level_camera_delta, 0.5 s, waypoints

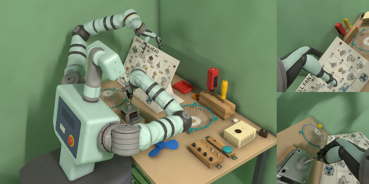R -84 890 1358, 0 100 6, -38 -5 92, 0, tips 13 33 105, 20 44 106, 6 46 106. L 35 694 1500, 0 100 0, -92 0 -39, 81, tips 13 10 103, 18 -89 104, 3 -90 105. Base. Camera 1006, -3 54 84, 100 5 0

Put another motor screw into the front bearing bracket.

R501517500501500500500t500505498i499496499m500497499 L500500500 B500500500
